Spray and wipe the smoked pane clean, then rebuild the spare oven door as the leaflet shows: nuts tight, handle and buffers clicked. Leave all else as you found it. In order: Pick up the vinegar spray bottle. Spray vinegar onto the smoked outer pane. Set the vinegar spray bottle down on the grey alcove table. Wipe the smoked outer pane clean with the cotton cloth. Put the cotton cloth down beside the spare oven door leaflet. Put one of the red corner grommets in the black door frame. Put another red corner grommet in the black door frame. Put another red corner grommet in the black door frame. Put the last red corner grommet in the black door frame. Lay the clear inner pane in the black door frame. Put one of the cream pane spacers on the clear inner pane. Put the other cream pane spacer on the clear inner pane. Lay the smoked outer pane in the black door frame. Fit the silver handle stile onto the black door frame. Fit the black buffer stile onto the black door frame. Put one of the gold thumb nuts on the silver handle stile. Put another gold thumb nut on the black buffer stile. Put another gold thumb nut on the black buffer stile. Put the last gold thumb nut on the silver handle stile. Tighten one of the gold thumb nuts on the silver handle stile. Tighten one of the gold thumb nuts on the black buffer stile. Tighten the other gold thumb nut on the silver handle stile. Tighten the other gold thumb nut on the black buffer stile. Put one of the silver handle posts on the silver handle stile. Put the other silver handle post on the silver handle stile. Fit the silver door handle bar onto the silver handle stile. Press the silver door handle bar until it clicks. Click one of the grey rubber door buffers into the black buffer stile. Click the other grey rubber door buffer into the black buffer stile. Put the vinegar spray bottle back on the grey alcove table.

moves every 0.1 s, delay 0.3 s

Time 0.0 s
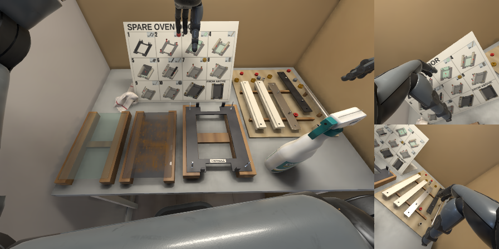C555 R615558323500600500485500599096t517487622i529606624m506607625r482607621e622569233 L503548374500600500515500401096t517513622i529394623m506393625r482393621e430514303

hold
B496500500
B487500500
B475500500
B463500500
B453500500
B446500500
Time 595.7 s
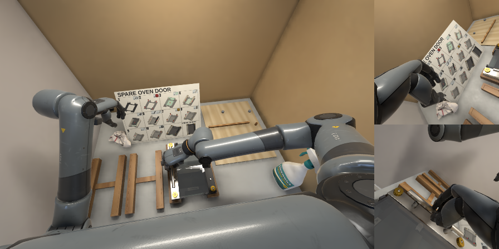C555 R482655305483598496404483476007t517534623i525559625m506558624r487556621e594576304 L429610339500600500471501404026t517474623i525432624m506432624r487459567e422614245

hold
hold
hold
hold
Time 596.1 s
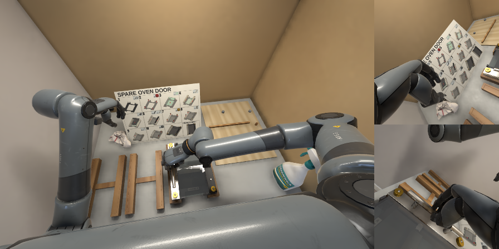C555 R483654305484599496404483476007t517534623i525559625m506558624r487556621e594575303 L429610339500600500471500404026t517474623i525432624m506432624r487459567e422614244

hold
hold
R500499500
R500498500
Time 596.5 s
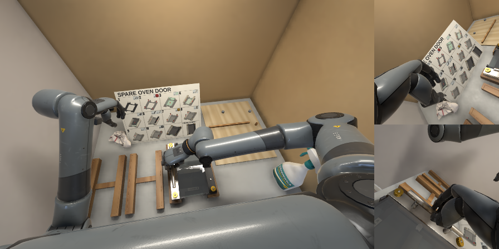C555 R483654305484599495404483476007t517534623i525559625m506558624r487556621e594575303 L429610339500600500471500404026t517474623i525432624m506432624r487459567e422614244

R500498501
hold
R500499500
hold
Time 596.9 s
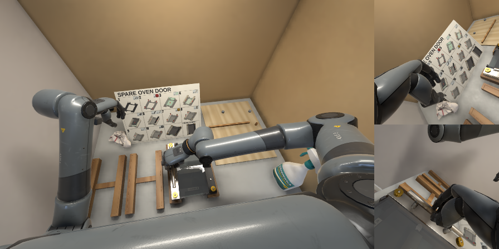C555 R483653305484599495404483476007t517534623i525559625m506558624r487556621e594575303 L429610339500600500471500404026t517474623i525432624m506432624r487459567e422614244

hold
hold
hold
hold
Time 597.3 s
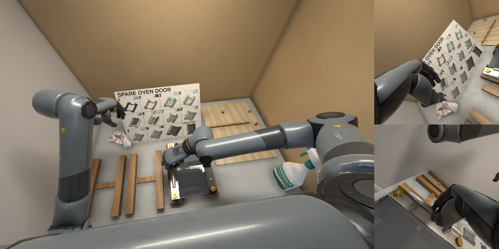C555 R483653305484599496404483476007t517534623i525559625m506558624r487556621e594575303 L429610339500600500471500404026t517474623i525432624m506432624r487459567e422614244

hold
hold
R501496500
R501492500
R500494500
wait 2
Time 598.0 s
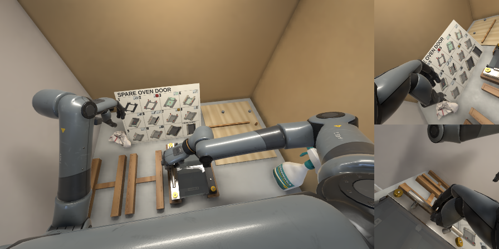C555 R483652305484599496404483476007t517534623i525559625m506558624r487556622e595574303 L429610339500600500471500404026t517474623i525432624m506432624r487459567e422614244

hold
R500502499
R500504499
R500505499
R500505499
